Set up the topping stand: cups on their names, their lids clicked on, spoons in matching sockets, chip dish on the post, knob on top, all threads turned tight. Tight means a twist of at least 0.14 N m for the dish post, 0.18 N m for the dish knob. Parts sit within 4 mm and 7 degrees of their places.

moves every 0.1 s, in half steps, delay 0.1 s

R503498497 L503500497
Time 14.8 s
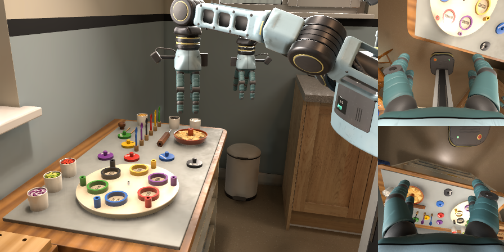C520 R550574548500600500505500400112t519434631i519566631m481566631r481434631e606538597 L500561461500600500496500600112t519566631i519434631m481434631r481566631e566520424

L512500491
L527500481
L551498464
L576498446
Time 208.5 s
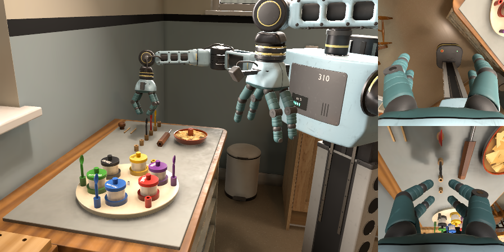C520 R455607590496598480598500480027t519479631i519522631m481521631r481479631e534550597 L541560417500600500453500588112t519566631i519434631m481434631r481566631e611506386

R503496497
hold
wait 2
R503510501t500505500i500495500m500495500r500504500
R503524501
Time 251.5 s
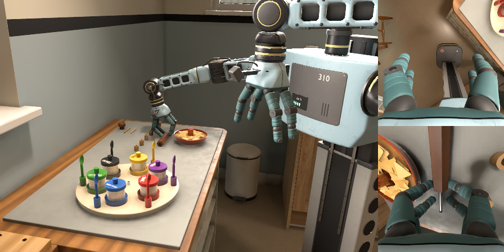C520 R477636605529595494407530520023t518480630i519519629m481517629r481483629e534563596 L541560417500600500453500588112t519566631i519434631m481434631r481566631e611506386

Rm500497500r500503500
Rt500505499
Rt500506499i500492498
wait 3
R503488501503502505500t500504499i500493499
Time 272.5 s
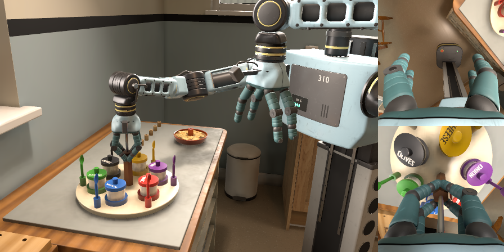C520 R455610485499600500600501499000t519495630i519504630m481506630r481496630e506568542 L541560417500600500453500588112t519566631i519434631m481434631r481566631e611506386

R503498501500644500500
R503498501500644500500e504516485
R503498501500642500500
R503498501498642501500
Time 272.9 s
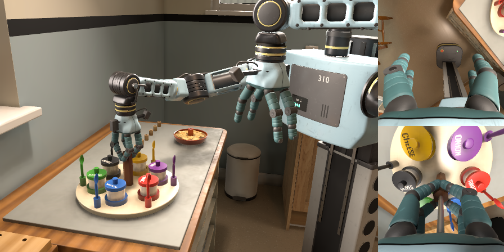C520 R455610485499600500568501427000t519495630i519504630m481506630r481496630e506570541 L541560417500600500453500588112t519566631i519434631m481434631r481566631e611506386

R503498501498644501500
R503498501500644500500
R503498501500636500500
R503498501500598500500
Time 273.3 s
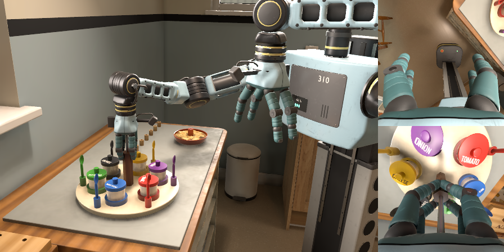C520 R455610485500600500495500400000t519495630i519504630m481506630r481496630e507573539 L541560417500600500453500588112t519566631i519434631m481434631r481566631e611507386

R503498501501556502500
hold
Rt499518490i500474482m500473482r500524483
Rt499516491i500477485m500475485r500522486
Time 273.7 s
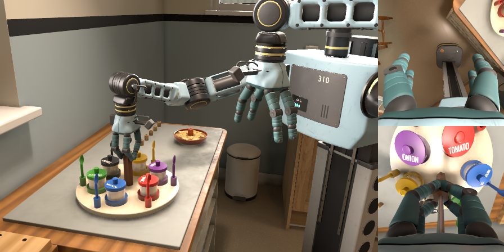C520 R455610485499600501462500407000t519495630i519504630m481506630r481496630e507574538 L541560417500600500453500588112t519566631i519434631m481434631r481566631e611507386

hold
Rt499507497i500489494m500487494r500510495
R503498501500498500500t500498501i500503501m500501501r500497501
R503498501500496500500t500489501i500512501m500510501r500488501
hold
R503498501500474500500t499491500i500511500m500510499r500489500
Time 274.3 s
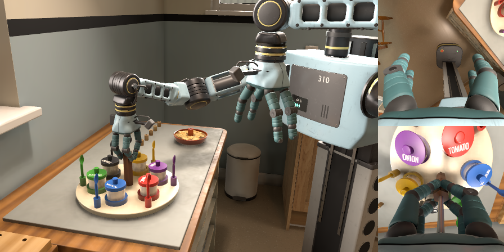C520 R455610485499600501463500407000t519491631i519508631m481509631r481493630e507574538 L541560417500600500453500588112t519566631i519434631m481434631r481566631e611507386

R503498501500432500500i500505500m500505499r500494500
R503498501500394500500m500502500r500498500
R503498501500372500500
R503498501500362500500
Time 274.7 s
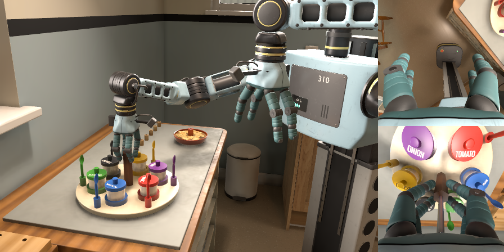C520 R455610485499600501492501400019t518483631i519517631m481517631r481483631e507573539 L541560417500600500453500588112t519566631i519434631m481434631r481566631e611507386

R503498501502358499500
R501498502502358499500t500501500e497490499
R501498502502358499500
R503498501502358499500
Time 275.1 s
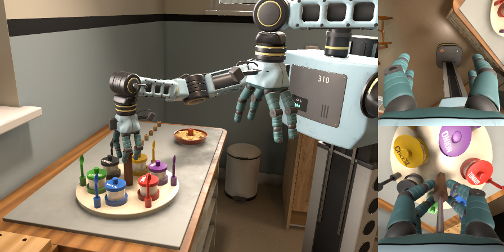C520 R455610485499600501564501424019t518482631i519517631m481517631r481483631e506571540 L541560417500600500453500588112t519566631i519434631m481434631r481566631e611507386

R503498501500358500500
R503498501500356500500
R503500501500356500500
R503500501502358499500
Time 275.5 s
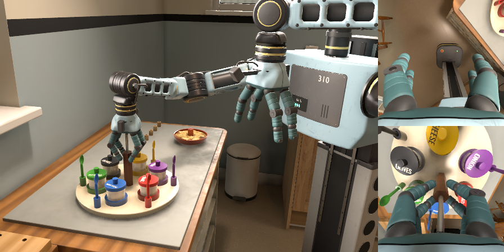C520 R455610485499600500600501493018t518483631i519517631m481517631r481483631e506569541 L541560417500600500453500588112t519566631i519434631m481434631r481566631e611507386

R503498501502358499500
R503498501502358499500
R503498501500358500500
R503498501500358500500
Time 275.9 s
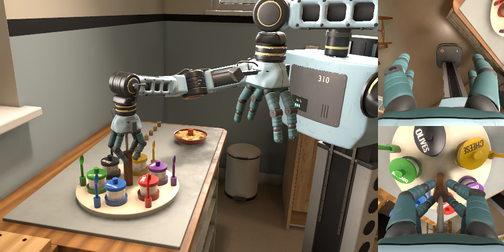C520 R455610485499600501574500567018t518483631i519517631m481517631r481483631e505567542 L541560417500600500453500588112t519566631i519434631m481434631r481566631e611507386

R503498501500356500500
R503498501502356499500
R500498500502356499500
R502498499500358500500
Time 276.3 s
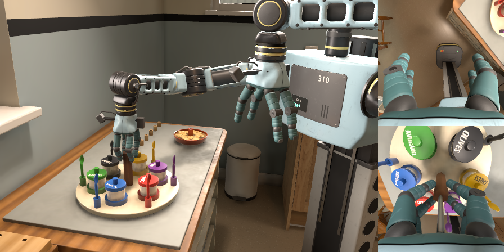C520 R455610485499600501503500600018t518483631i519517631m481517631r481483631e505565543 L541560417500600500453500588112t519566631i519434631m481434631r481566631e611507386

R503498501500358500500
R503498501500358500500
R503498501502358499500
R503500501502358499500
